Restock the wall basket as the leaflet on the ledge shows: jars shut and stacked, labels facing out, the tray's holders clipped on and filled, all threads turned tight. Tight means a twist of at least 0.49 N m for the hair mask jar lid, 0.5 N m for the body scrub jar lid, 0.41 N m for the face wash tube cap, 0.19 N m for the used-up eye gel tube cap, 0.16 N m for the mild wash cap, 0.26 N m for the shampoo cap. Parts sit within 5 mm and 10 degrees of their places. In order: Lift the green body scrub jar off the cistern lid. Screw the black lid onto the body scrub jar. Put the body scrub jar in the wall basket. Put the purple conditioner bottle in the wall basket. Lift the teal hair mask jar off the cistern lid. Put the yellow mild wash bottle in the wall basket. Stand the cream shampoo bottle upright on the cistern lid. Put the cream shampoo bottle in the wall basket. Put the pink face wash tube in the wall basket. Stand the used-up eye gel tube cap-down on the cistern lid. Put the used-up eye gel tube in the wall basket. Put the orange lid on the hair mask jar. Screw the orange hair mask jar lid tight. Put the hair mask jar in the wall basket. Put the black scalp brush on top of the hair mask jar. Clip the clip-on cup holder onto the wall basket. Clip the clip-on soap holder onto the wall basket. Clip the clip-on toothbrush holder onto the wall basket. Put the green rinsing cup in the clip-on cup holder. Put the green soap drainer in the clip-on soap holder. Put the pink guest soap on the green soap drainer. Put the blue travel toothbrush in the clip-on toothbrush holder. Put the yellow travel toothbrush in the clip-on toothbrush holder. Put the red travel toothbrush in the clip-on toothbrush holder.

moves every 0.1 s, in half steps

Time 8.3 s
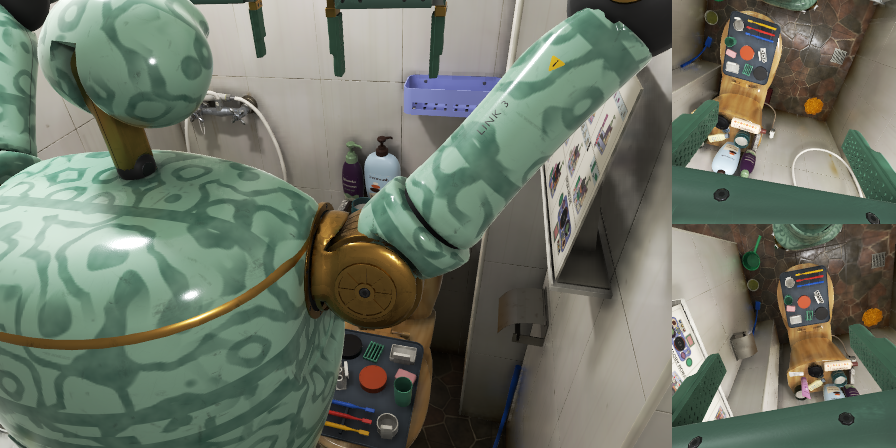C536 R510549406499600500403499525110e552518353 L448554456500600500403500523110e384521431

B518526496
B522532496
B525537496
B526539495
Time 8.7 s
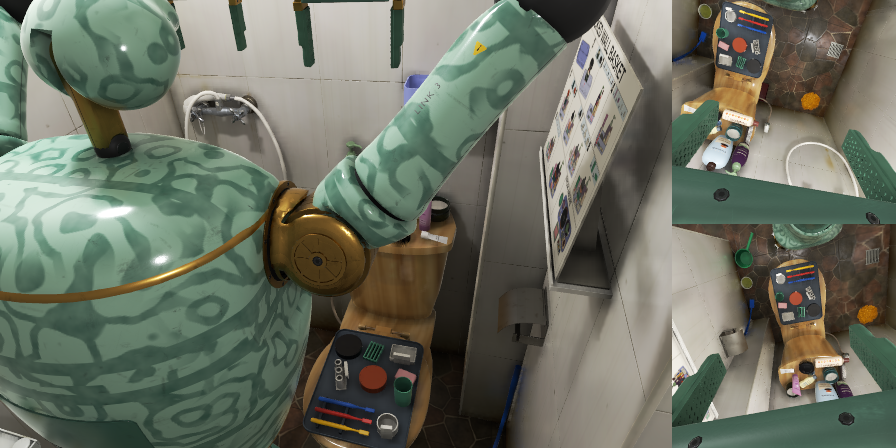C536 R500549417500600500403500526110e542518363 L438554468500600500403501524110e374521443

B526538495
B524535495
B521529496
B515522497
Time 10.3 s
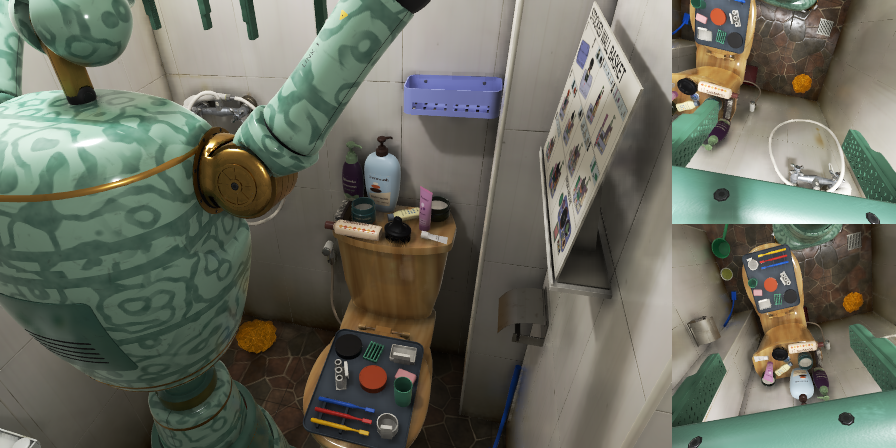C536 R474549457500600500404500530110e514518400 L414554510500600499404501528110e350521486

B519518497
B514514498
B509509499
hold
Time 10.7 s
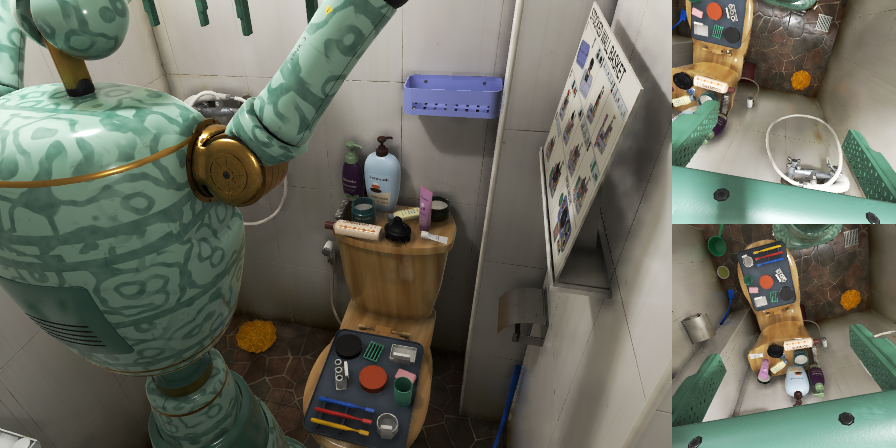C536 R471549463500600500405500530110e510518407 L411554517501600499404501529110e346521495

L501498496
hold
hold
hold
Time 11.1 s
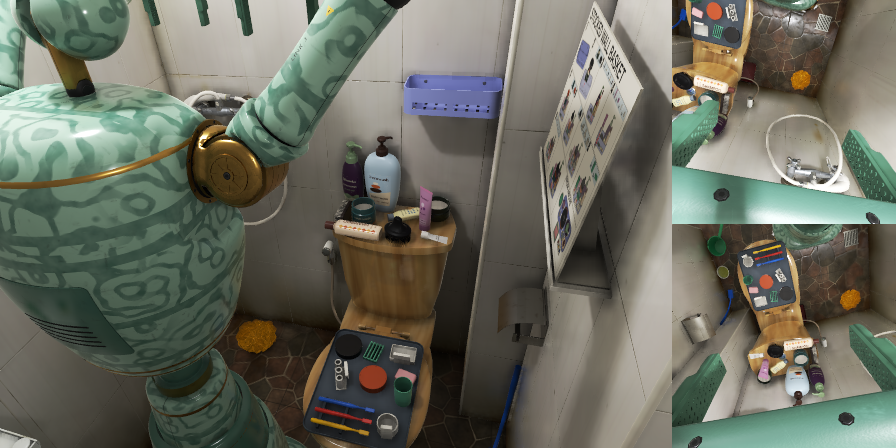C536 R471549463500600500405500530110e510518407 L411554516500600500404500529110e346521495

R509512513504502507496 L507518504491496493496
R526526524510504515500 L521540506479492486500
R553550547519506528500 L540572514459484476500
R573568565524508538500 L557598520443478465500
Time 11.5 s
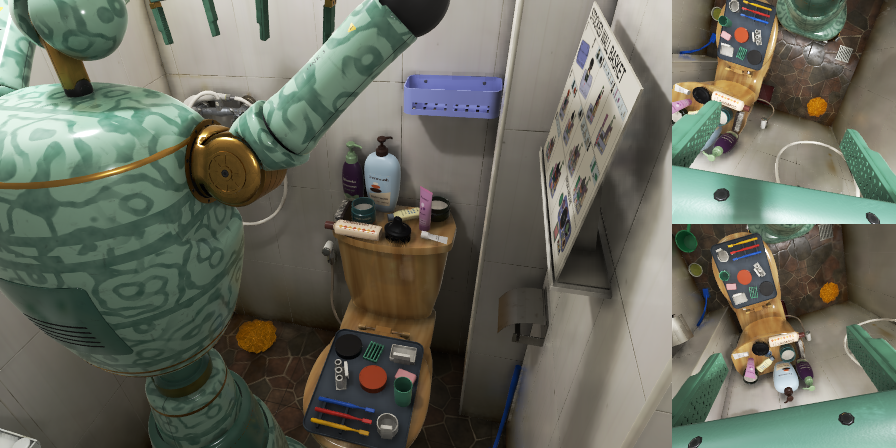C536 R478557470484598510407482532106e518526407 L417565518515597479403518518106e346530502

R580582575528512546500 L564614523433468460500
R580586575534518549500 L568614517424458459500
R577594566535526552500 L566606511419450462500
R576602555537532552500 L564598508416444465500
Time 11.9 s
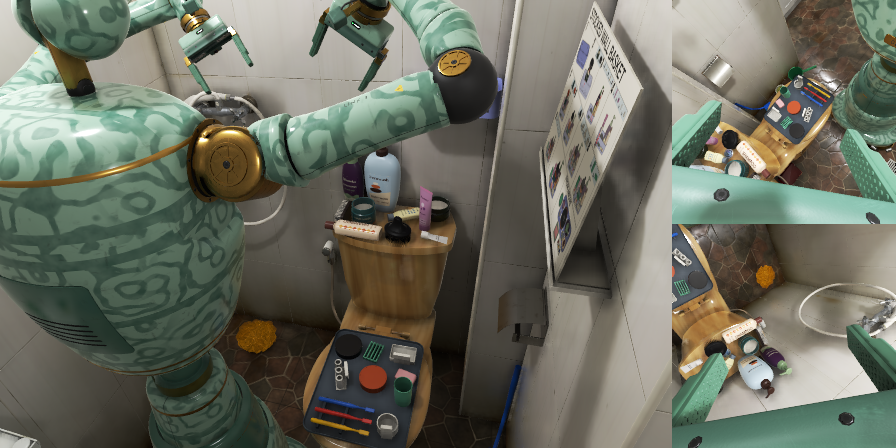C536 R495576485454581536427442536106e533552400 L432589522551565444414542470106e343563517

R574606546539540553500 L561584511414440473500
R576608539540550555500 L554576516412440479500
R578610525540560557500 L544568519413442483500e473632480
R583610509540570557500e458630399 L539566524412442489500
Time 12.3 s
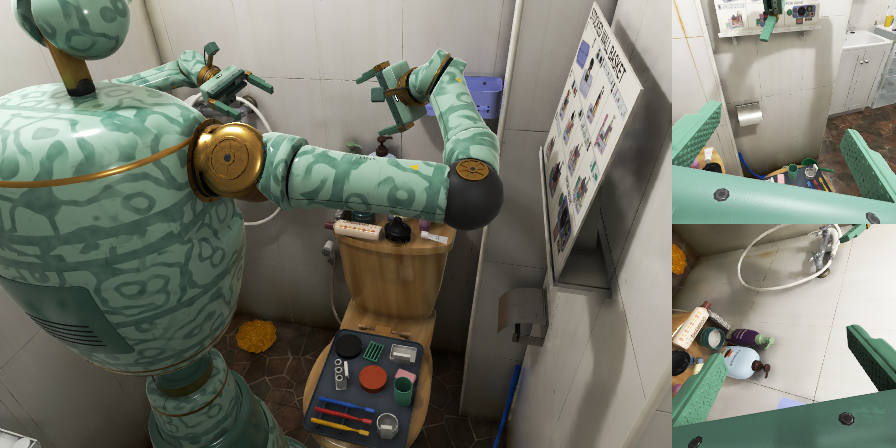C536 R511600492449545574472411534106e534582383 L443605525582519446444515419106e338594516

R587610488536578556500e436628396 L532564528409444492500
R591610466533586553500e413630398 L525564530408444494500
R588606446527590550500e398612406 L516564532407448496500
R583606428522594548500e399576417 L508568531406450496500
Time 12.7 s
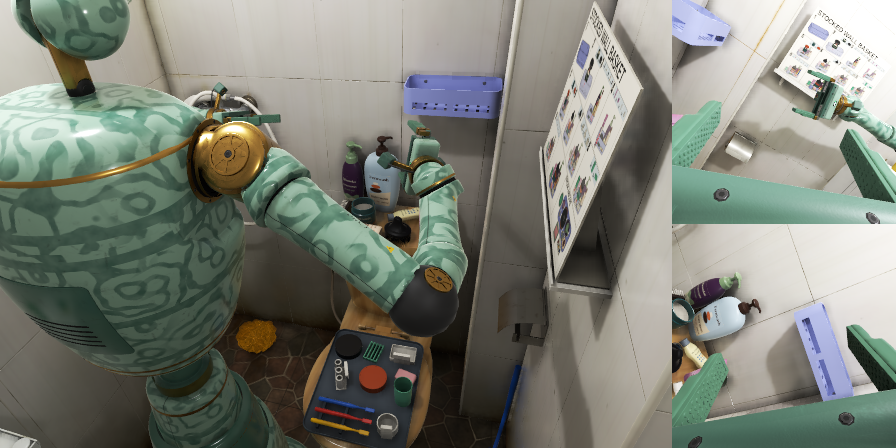C536 R530622484495513599524404514106e517608362 L448619532598491480478455413106e333616507

R571604412514592544500e420532431 L502570528405454498500
R558606398509592542500 L497576524403456497500
R540614391499588541500 L491576518401456496500
R517620390490582543500 L487580509401458496500
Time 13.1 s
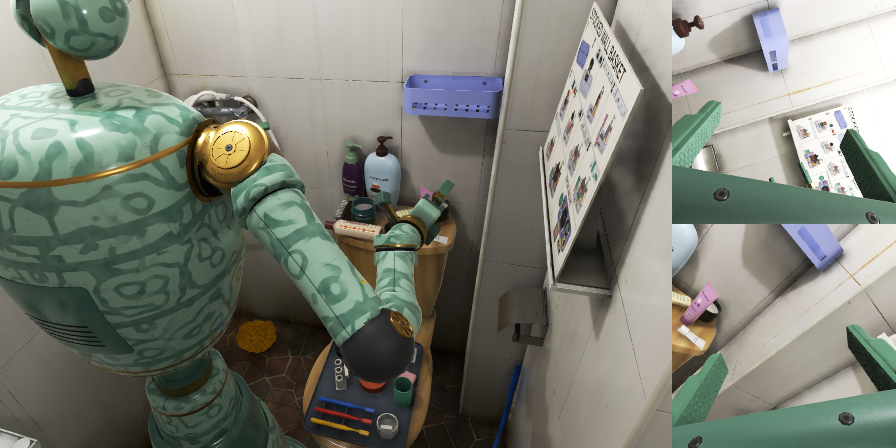C536 R540642466547514587550415487106e502614350 L447633536598488516497412453106e330632494

R485628402478574546500 L482580499402460495500
R453632424470558552500e451550505 L479578488402462495500
R421630465464532554500e479546523 L476576474400464492500
R399624504463506558500e514536539 L475572464398464492500
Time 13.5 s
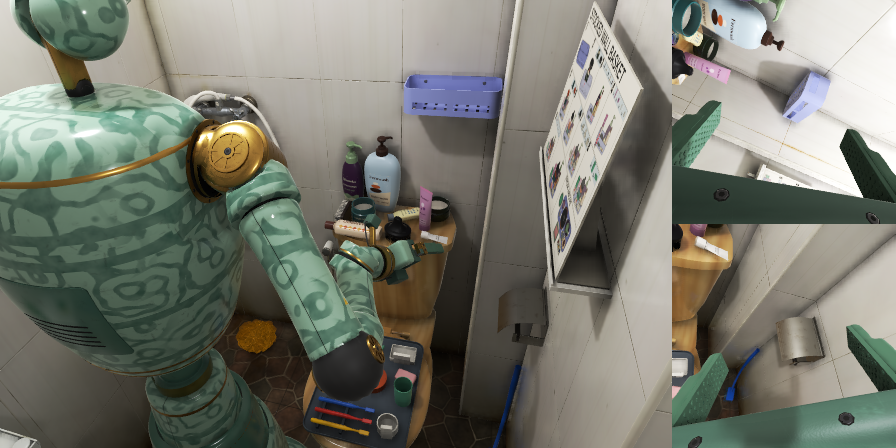C536 R528672451563555555574436479106e492623350 L441653532587512547495405532106e328644478

R388612536469478566500e562508551 L475562449400466492500
R387598545477462572500e596476557 L475554436400468492500
R403562518494470573500e590444534 L472540425398468492500
R423526486503486570500e567428507 L472526415399470490500
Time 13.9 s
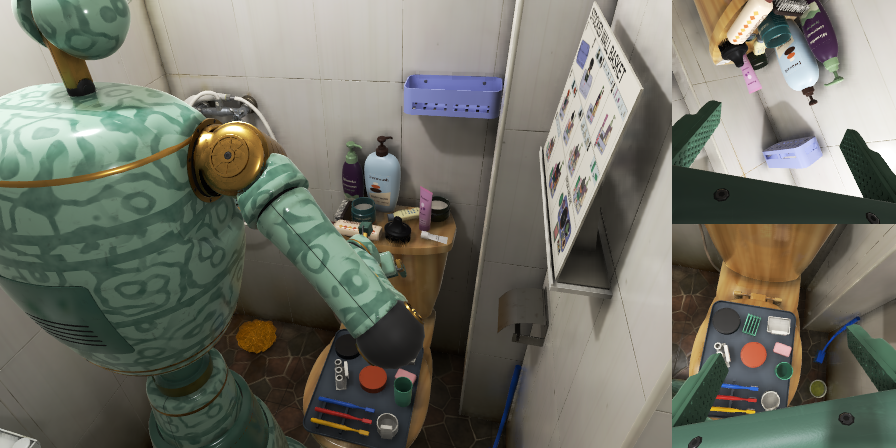C536 R509689457523581555596472501106e507620359 L437662520578540548479445581106e331652459

R445502474506498552500e541438493 L471512404399474490500
R466492480505504533500e523460492 L474502401397476489500
R482494491501502517500e511480497 L480502405398482487500
Re506492502 L487506409396486485500
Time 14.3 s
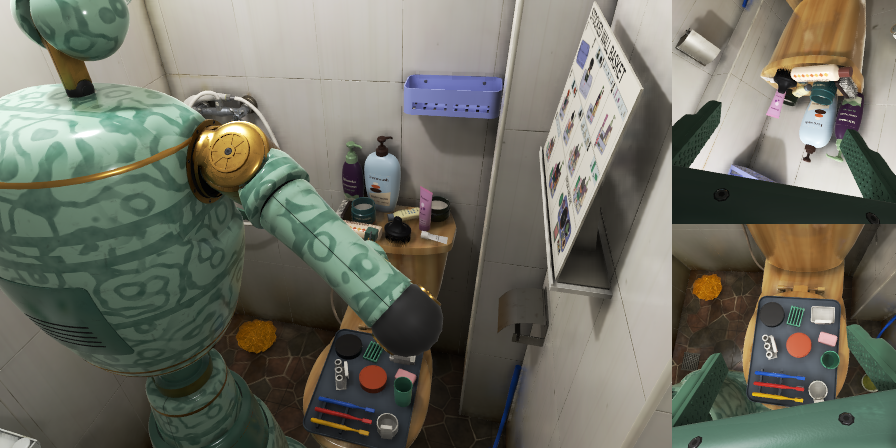C536 R500689452500582557600500500106e512611357 L430664497576562518460524588106e336655445

L494516419396490485500
L500526429395490482500
L502534444397488483500
L503538455397484481500e497502489
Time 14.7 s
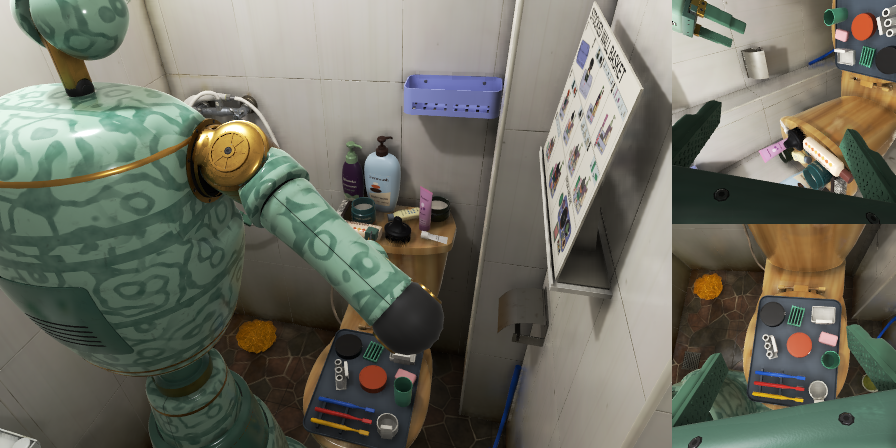C536 R500689452500582557600500500106e512611358 L430670483584551481460581542106e335655443

L501540467397480481500e504502480
L498542477399476483500e505500476
L494546486401470484500e505500474
L490552493402466486500e509500469
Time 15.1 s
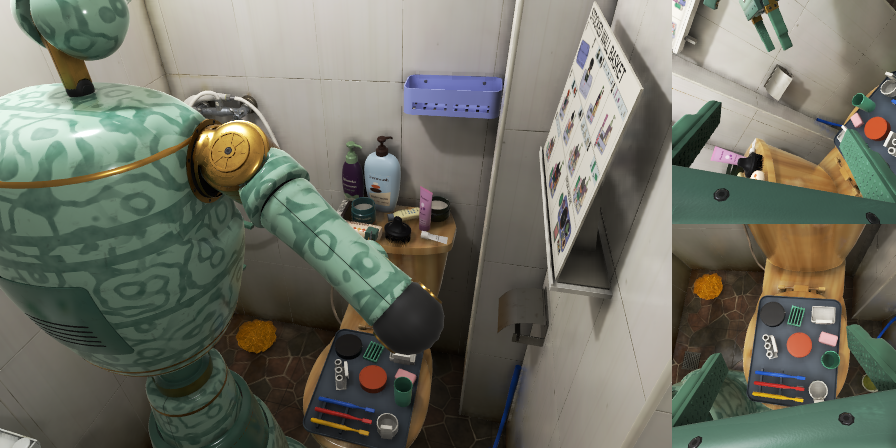C536 R500689452500582557600500500106e512611358 L429680478594520472470589466106e336655438

L484560497404464487500e512500466
L477566500403462489500e514498467
L469576499407460492500
L464582496410458493500
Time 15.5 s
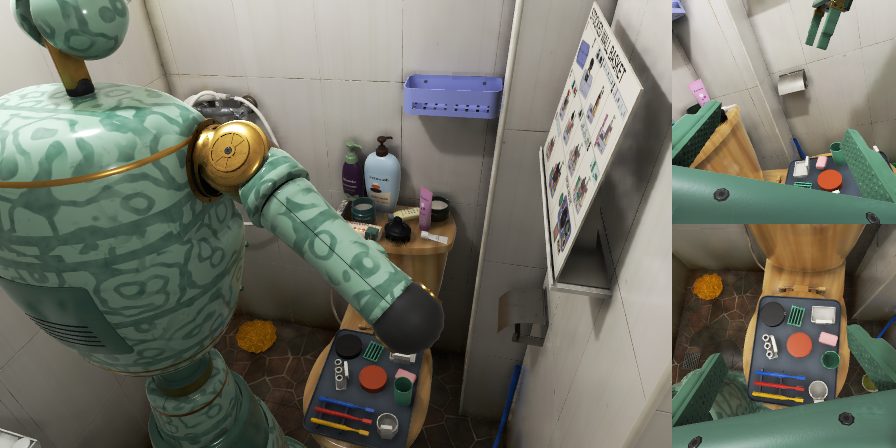C536 R500689452500582557600500500106e512611358 L424694478600500494495544411106e338655431

L464578494421462494500
L471568494435468496500
L478548496456478500500
L487530496473486500500
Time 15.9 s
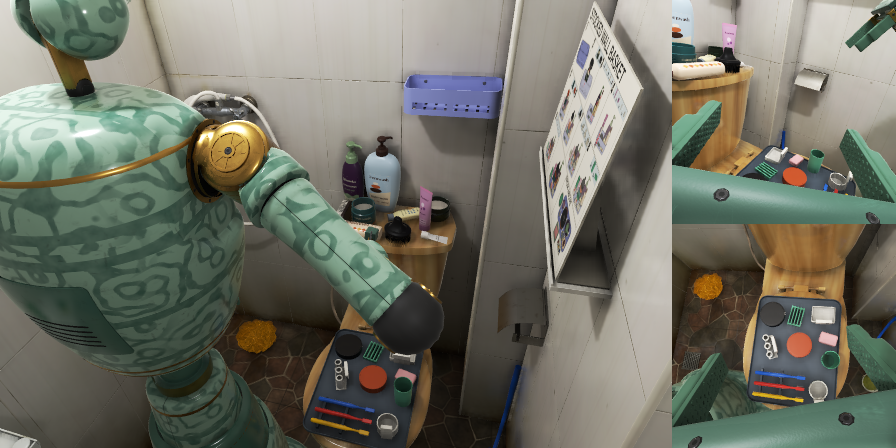C536 R500689452500582557600500500106e512611358 L418707477599499515515503401106e341654426

L494514498487492501500
L498504499
hold
hold
hold
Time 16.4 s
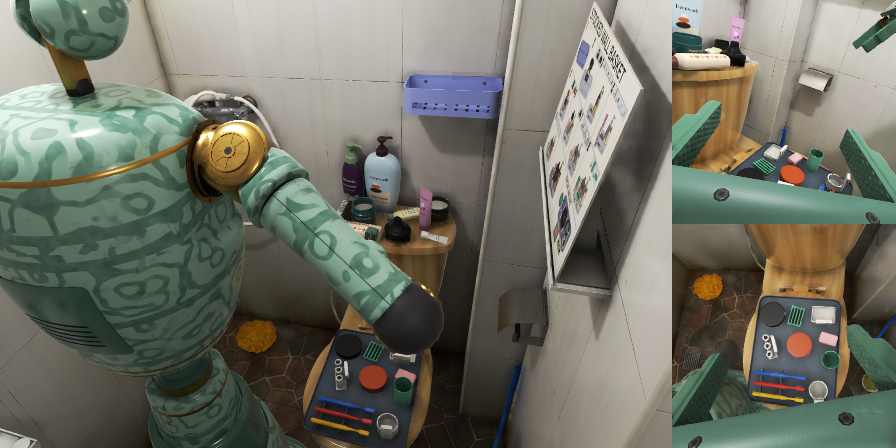C536 R500689452500582557600500500106e512611358 L418708477598500518518500402106e341654425

B505504497
B512511492
B519518486
B526523481
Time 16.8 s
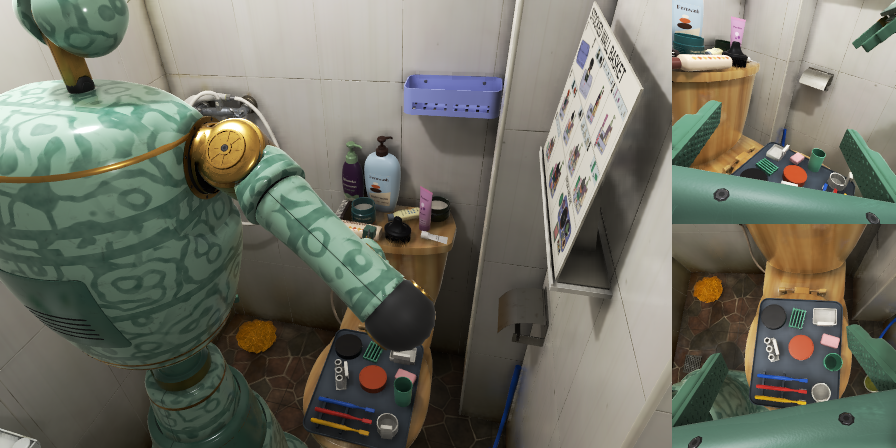C536 R499689455501582557600500498106e508611361 L417708482599500516516500401106e338654432

B532527478
B534529477
B534530476
B533528477
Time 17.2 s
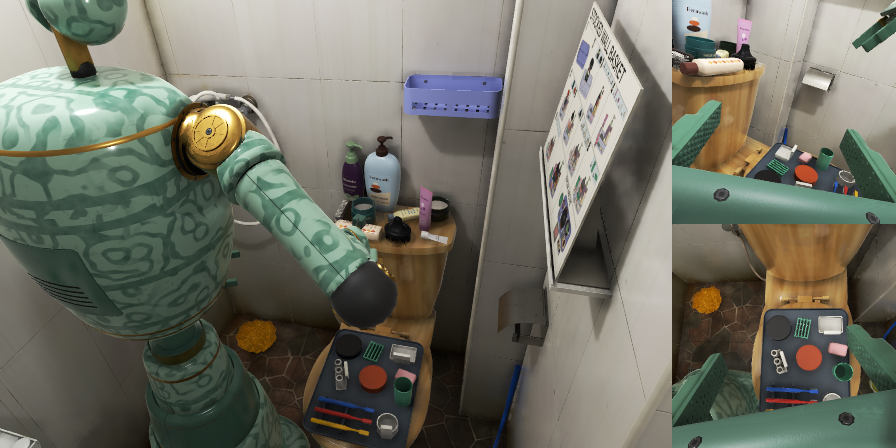C536 R494689466505582557600500491106e497611371 L414708498600500509509500400106e333654453

B529524480
B522519485
B513513491
B506505496
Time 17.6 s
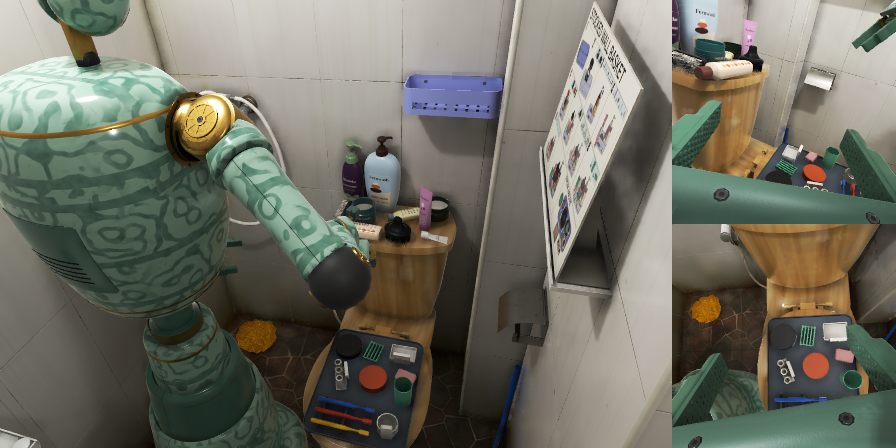C536 R491689474508582556599500487106e490611378 L413708509600500504504500400106e330654468

B504502498
B508502497
B514503495
B519505493
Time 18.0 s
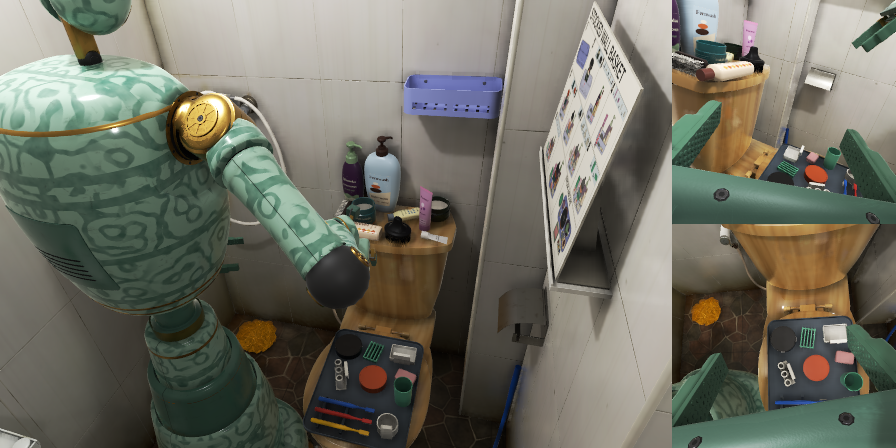C536 R492689475509582557599500486106e490611380 L414708512600500503503500400106e330654472

B523506491
B528507488
B532508487
B535509486
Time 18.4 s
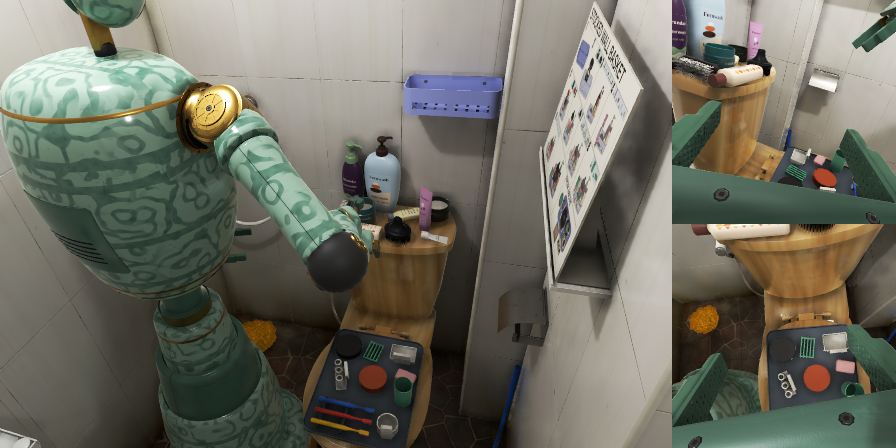C536 R495689484510582556598500482106e490611389 L418708523600500500500500400106e333654486

B537509485
B538510485
B539510485
B539509485
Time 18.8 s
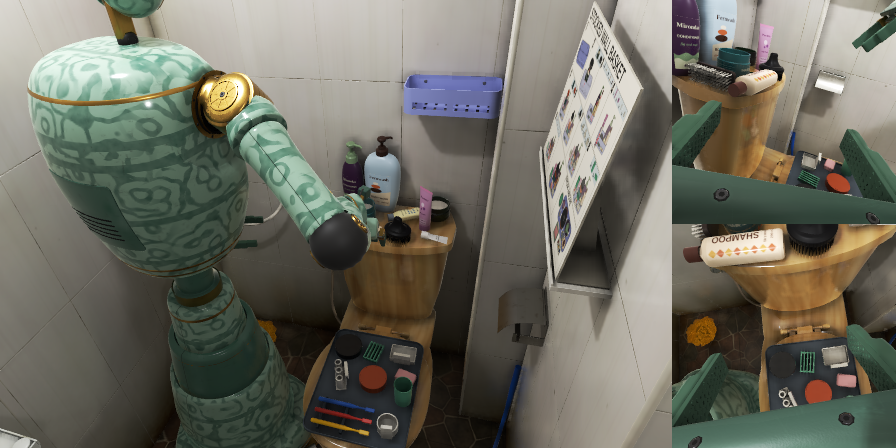C536 R500689495513582556598500478106e490611401 L425708538600500495495500400106e339654505

B537509485
B535509486
B533509487
B530508488
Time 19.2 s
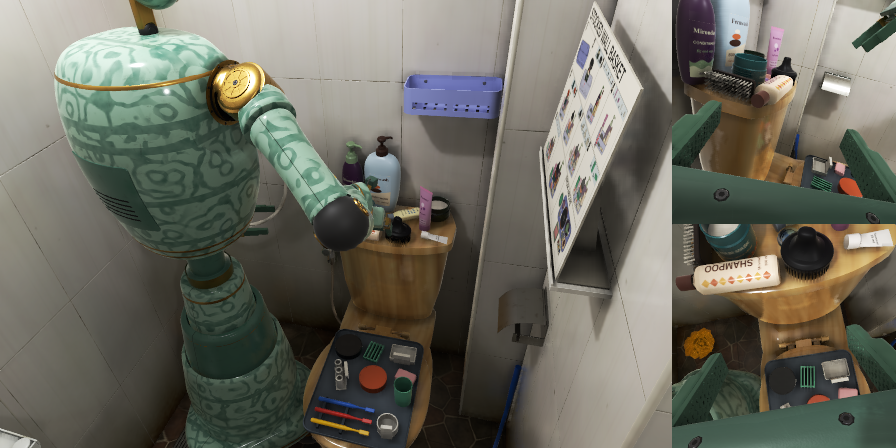C536 R505689506515582555597500474106e491611412 L432708551600500491491500400106e344654522

B525506490
B520505492
B515504494
B509502496
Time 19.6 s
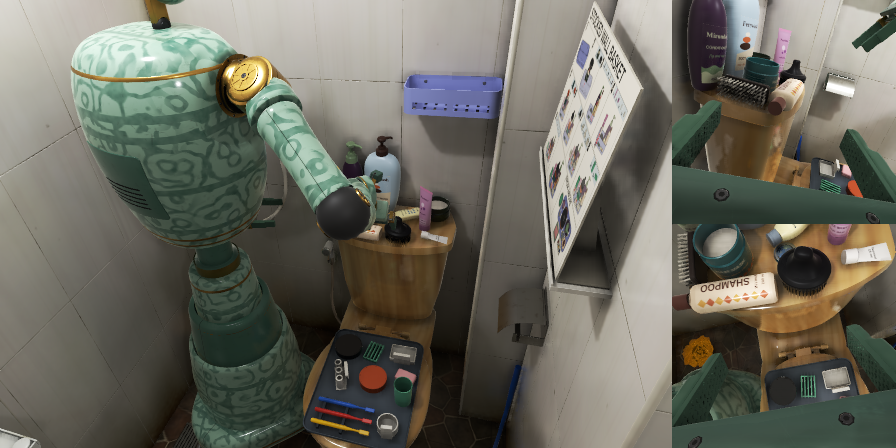C536 R508689512517582555596500471106e492611418 L436708559599500488488500401106e348654532

hold
hold
hold
hold
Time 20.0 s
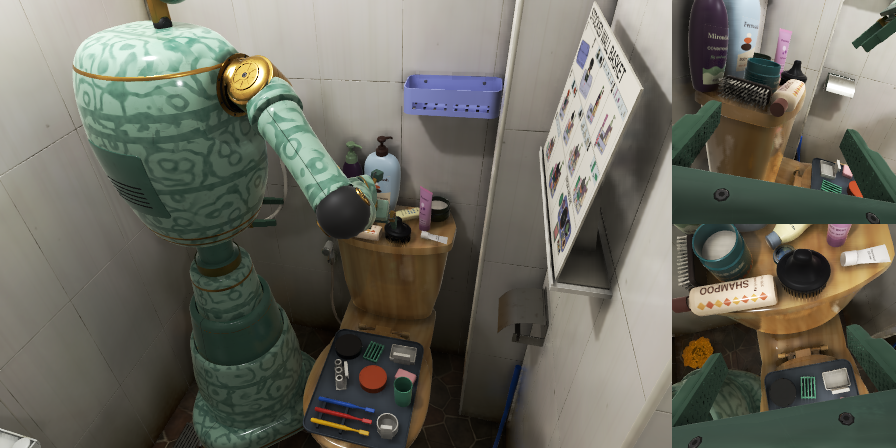C536 R508689512517582555596500471106e492611419 L437708560599500488488500401106e348654533

hold
L500500500
R500506500e521492506 L500506500e499508502
R500520500e542490514 L500520500e497520503
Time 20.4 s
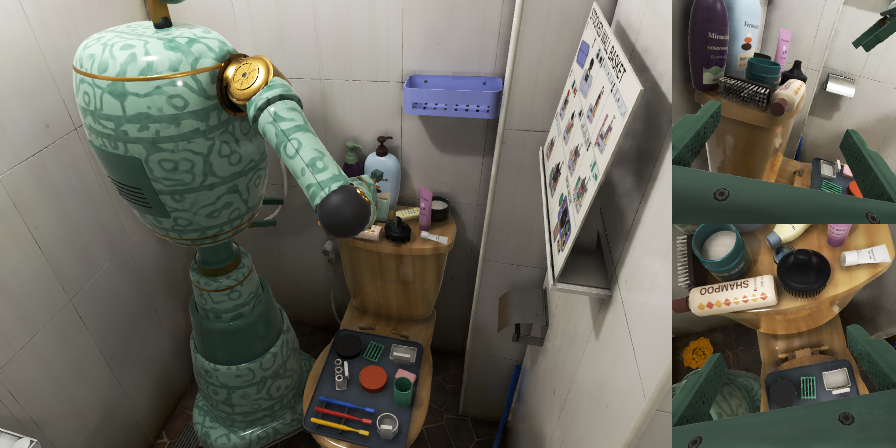C536 R508690512517582555596500471106e494610419 L437709560599500488488500401106e348655533

R500534500e549498518 L500534500e497534503
R500544500e544512521 L500544500e501542504
R500554500e537522523 L500554500e505544510
R500552500e529528521 L498552499e505544510
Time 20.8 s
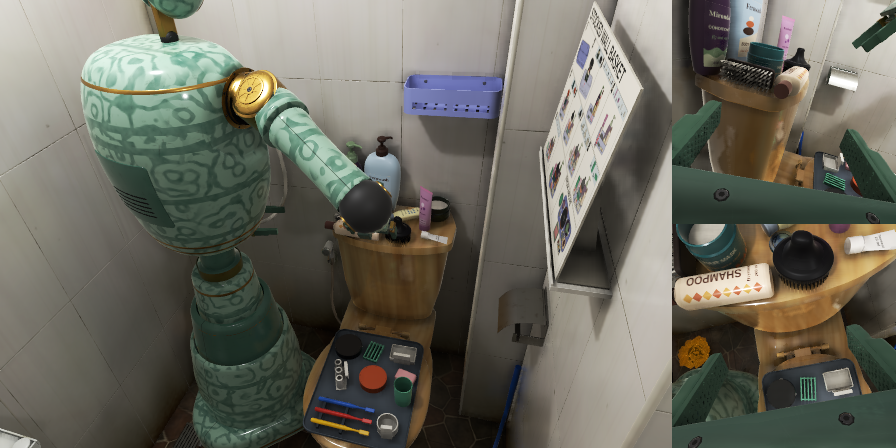C536 R508699512517582555596500471106e503613423 L437718560599500488488500401106e349663535

R500546500e523528515 L500546500e501542504
R498540499e519528514 L500542500e498542501
R498542499e519530514 L500544500e499542502
R499542502e519530514 L498542499e498542501
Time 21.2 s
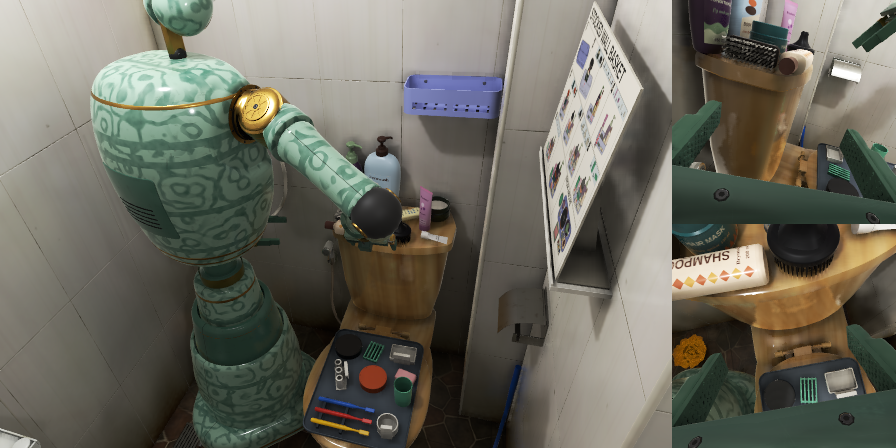C536 R508709512517582554596500471106e507619426 L437728560599500488488500401106e349672536

R499542502e517530513 L500542500e498542501
R498542499e517530513 L500542500e498542501
R501544498e518530516 L500544500e499542504
R500544500e520530518 L500542500e499542504
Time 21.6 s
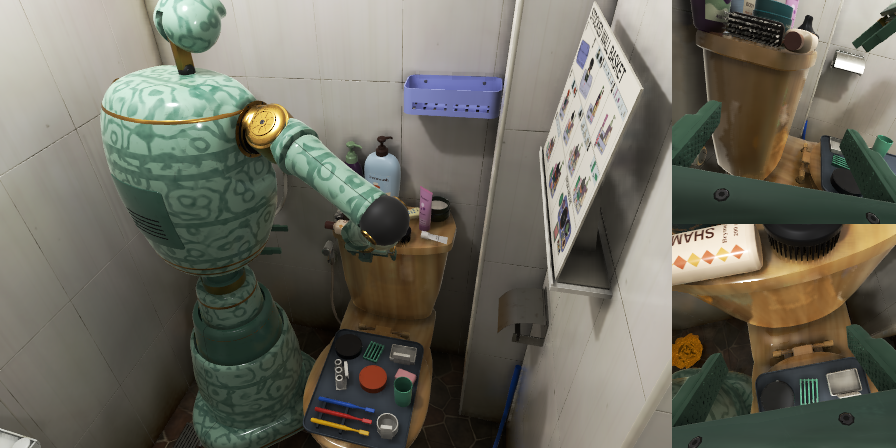C536 R508717512517582555596500471106e511625429 L437736560599500488488500401106e348681536

R500536500e522524519 L500536500e494540500
R499522502e526510520 L500522500e488532497
Re520500516 Le490516497
hold
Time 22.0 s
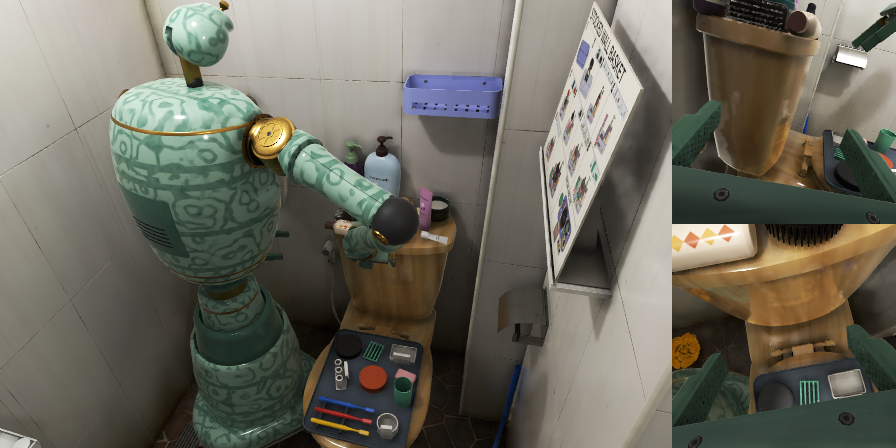C536 R508724513517582555596500471106e516628433 L437743560599500488488500401106e347688536

hold
hold
hold
R491502508499506512492
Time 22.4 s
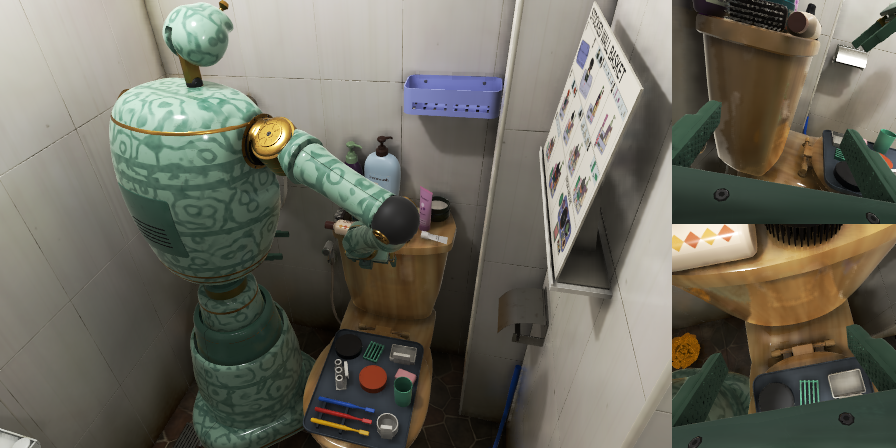C536 R508723513517582555596500471106e516628433 L437742560599500488488500401106e347688536

R482502518497514526500
R480500526493528540500
R478500527489540551500
R483496524487548552500
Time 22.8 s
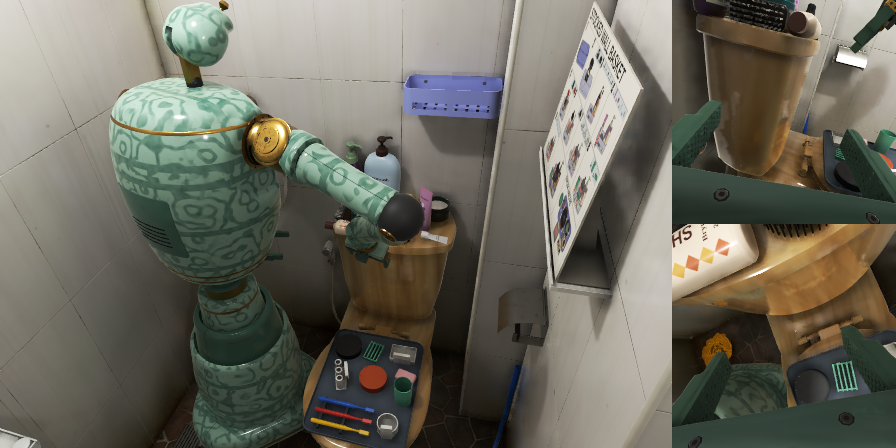C536 R504724517504587549585523452098e519630438 L437742560599500488488500401106e347688536

R491492516484552547500
R496490507481558543500
R500490500479560538500
R505486497479562536500
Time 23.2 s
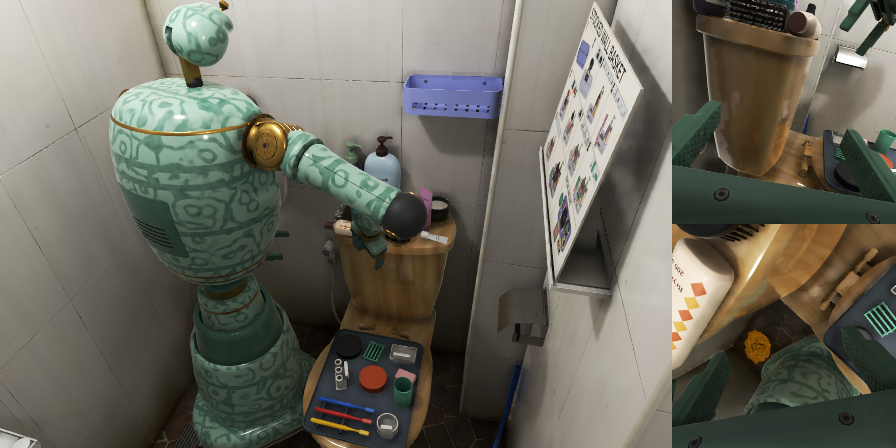C536 R503722520493592538548536420098e521631440 L437743560599500488488500401106e347688536

R508484494480564534500
R509484490479564529500
R512482489478564525500
R514480487478564525500
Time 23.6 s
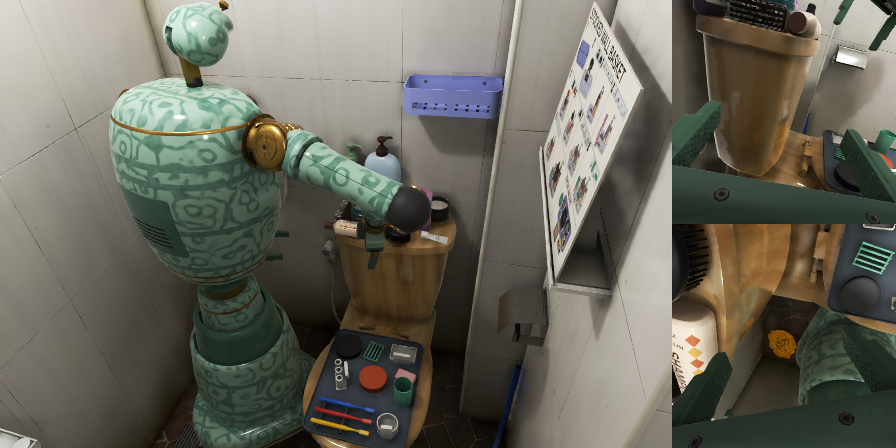C536 R505719518487595528497527404098e523628442 L437743560599500488488500401106e347688536

R514480487479566523500
R514480487479566521500
R515478490479568521500
R517478492480568519500
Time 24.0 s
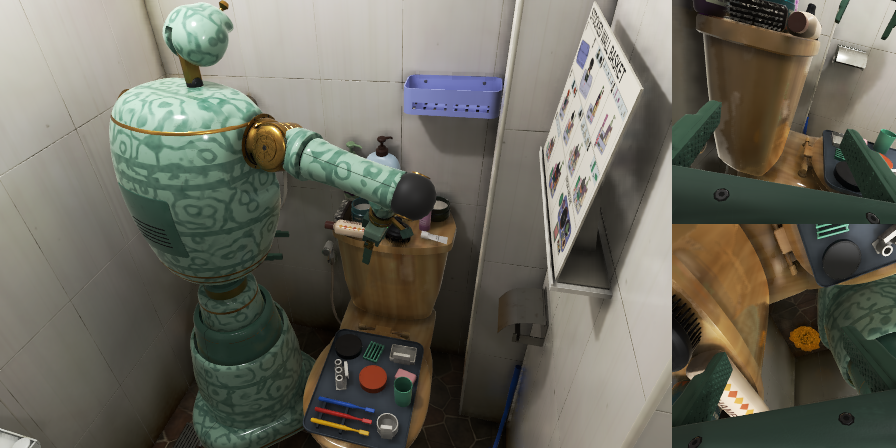C536 R508714515483597520447508415098e525622444 L437743560599500488488500401106e347688536

R519478493480568517500
R521478498479568515500
R526478503479568515500
R532476511482570513500
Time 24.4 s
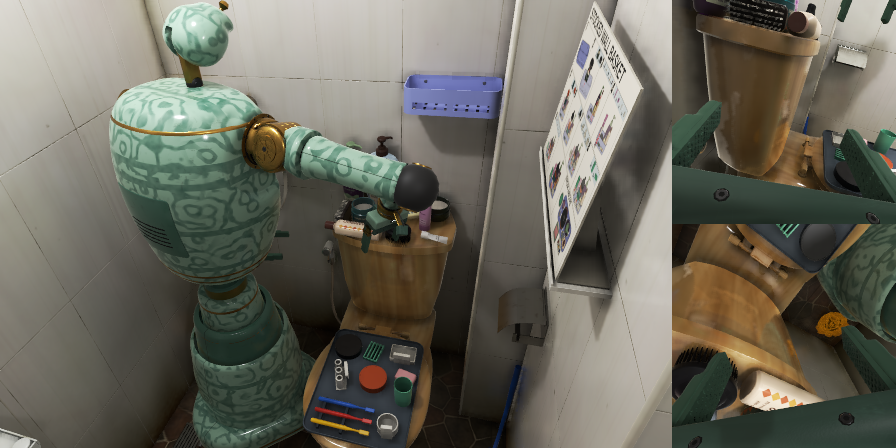C536 R513710515480597514413489453098e527618445 L437743560599500488488500401106e347688536

R539476517480570511500
R550478535481570507500
R562480551482568505500
R574482569487556501500
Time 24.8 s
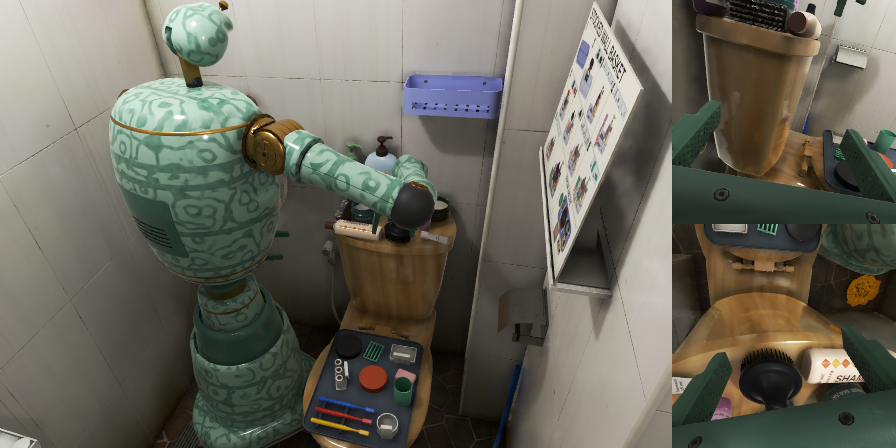C536 R522705520480597511402480498098e525632447 L437743560599500488488500401106e347688536

R581484586491542493500
R584490593495526488500
R583494595500512485500
R583496595503500484500
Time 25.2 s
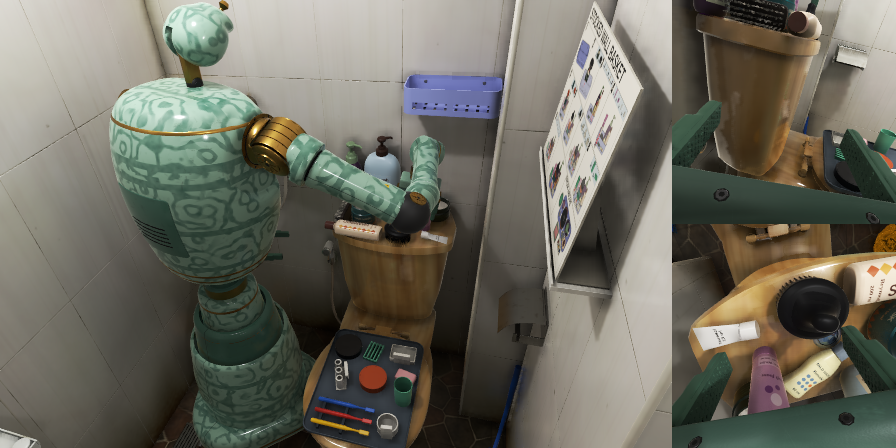C536 R542703541488599510404486526098e527647466 L437743560599500488488500401106e347688536

R583498595503492482500e499536610
R578500591506486481500e494526607
R568502580505482483500e494514594
R552500559504484487500e495502569
